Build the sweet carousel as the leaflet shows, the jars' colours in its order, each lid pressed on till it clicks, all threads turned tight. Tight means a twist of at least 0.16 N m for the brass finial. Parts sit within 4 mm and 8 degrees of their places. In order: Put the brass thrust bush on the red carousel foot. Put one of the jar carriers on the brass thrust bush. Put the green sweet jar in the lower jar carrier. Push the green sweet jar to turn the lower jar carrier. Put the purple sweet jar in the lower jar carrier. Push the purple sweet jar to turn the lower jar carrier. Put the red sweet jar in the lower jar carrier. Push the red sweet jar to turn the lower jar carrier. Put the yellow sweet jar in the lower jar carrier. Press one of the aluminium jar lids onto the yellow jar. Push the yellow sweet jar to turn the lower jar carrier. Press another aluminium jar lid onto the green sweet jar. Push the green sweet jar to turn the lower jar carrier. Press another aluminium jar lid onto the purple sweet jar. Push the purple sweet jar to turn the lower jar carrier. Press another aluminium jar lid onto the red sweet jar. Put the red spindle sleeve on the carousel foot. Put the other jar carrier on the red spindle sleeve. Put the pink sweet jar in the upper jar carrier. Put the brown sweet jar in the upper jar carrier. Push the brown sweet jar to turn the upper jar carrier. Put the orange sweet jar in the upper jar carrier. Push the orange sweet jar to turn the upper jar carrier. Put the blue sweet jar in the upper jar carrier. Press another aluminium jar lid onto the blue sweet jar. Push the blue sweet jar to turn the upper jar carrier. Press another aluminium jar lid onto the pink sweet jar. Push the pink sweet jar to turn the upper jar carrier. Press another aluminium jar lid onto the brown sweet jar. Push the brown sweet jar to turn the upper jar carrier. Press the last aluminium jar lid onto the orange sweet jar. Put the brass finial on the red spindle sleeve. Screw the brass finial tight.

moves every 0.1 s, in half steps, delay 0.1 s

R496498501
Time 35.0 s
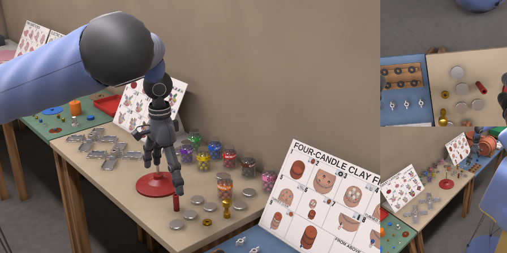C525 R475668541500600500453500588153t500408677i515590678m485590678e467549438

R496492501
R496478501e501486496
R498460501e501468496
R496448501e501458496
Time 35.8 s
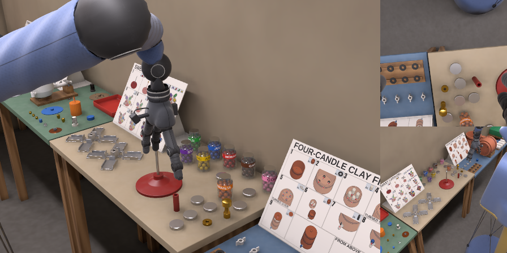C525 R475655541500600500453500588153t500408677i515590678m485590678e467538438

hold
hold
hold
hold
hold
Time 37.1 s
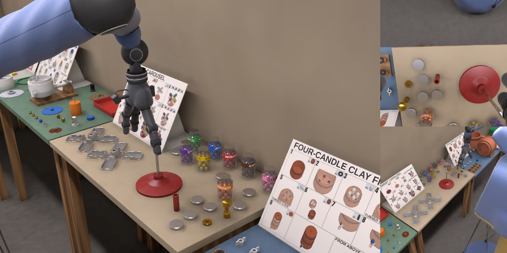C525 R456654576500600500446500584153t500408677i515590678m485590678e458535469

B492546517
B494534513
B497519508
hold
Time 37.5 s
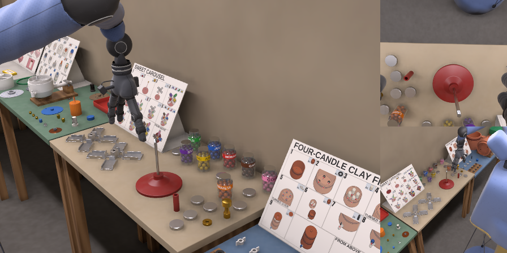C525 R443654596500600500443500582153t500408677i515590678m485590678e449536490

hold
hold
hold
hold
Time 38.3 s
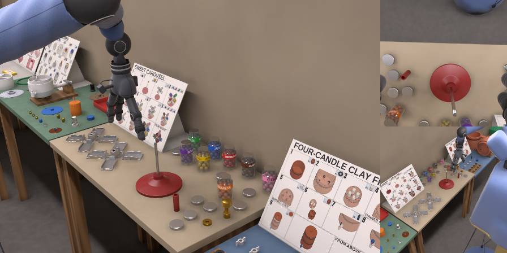C525 R443654597500600500442500582153t500408677i515590678m485590678e448535493

hold
hold
hold
hold
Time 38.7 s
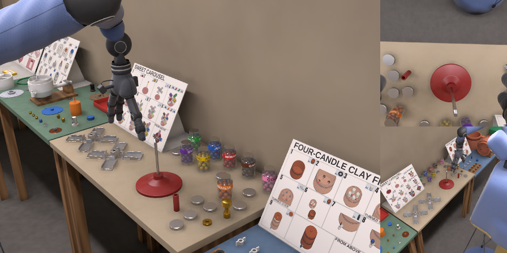C525 R443654596500600500442500582153t500408677i515590678m485590678e448535493

hold
hold
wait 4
R505498496500494500500t500504500i500496500m500496500
R514500490500486500500t500512500i500488500m500488500
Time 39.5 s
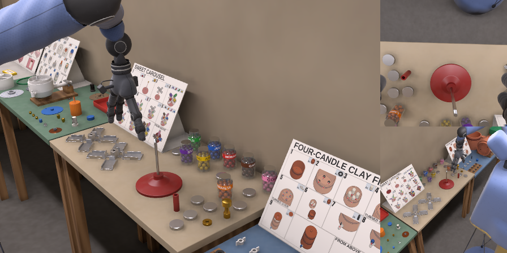C525 R443654596500600500442500582153t500408677i515590678m485590678e448535493

R526506482500474500500
R536514475500466500500t500510499i500490499m500490499
R540522473499464498500t500507499i500489499m500489499
R540528473499462498500t500506500i500489500m500489500e499520477
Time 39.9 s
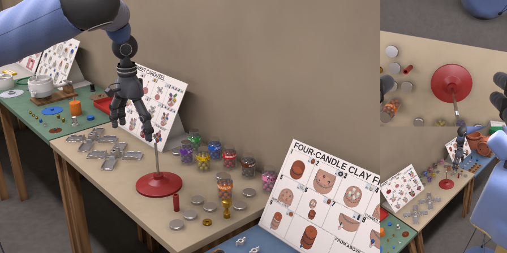C525 R449656593499600500429499571134t500421677i515577678m485577678e448538489

R540530473499462498500t500506500i500488500m500488500e498518480
R540528473499462498500t500507500i500487500m500487500e500522479
R538530474499462498500t500508500i500488500m500488500e501522481
R539530476500462500500t500508500i500488500m500488500
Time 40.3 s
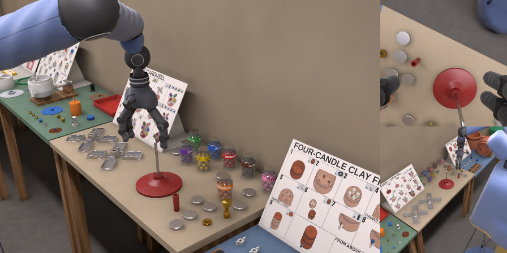C525 R458663587499600500412499548111t500429677i515562678m485562678e448542485

R540532473499462498500t500508500i500488499m500488499
R538532474501462498500t500509500i500488495m500488495
R536532475501462498500t500510500i500488489m500488489e503544476
R536532475499462498500t500510500i500487484m500487484e506550477
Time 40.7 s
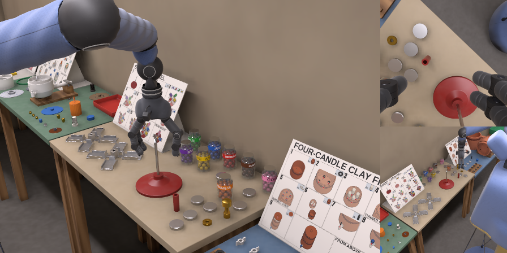C525 R467670582499600500402499521085t500439677i515547676m485547676e448546482

R538534474499462498500t500510500i500489488m500489488e504538486
R539534476500462500500t500512492i500497493m500497493e503526489
R539532476499462498500t500512487i500497498m500497498e503528489
R539532476499462498500t500512483e504542484
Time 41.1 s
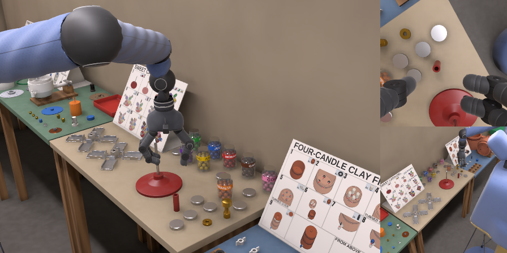C525 R476678576499600500400499493057t500453675i515533661m485533661e449553479

R536534475499462498500t500511491
R536534475501462498500t500507501i500493498m500493498
R537532477501462498500t500497503i500499500m500499500e502540485
R537534477500462500500t500499497e505546488
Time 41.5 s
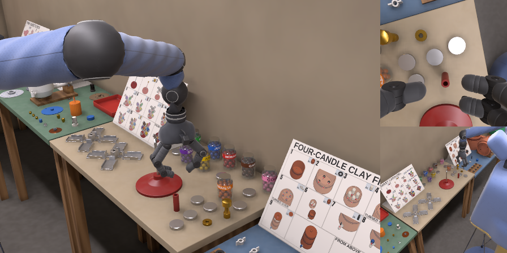C525 R486686570500600500408500462038t500468663i515528659m485528659e449562476

R536536475500462500500t500500495e503530495
R537536477499462498500t500499498i500501500m500501500e504522499
R535536477501462498500t500507497i500495498m500495498e503534495
R535536477501462498500t500502500i500501500m500501500e502534493
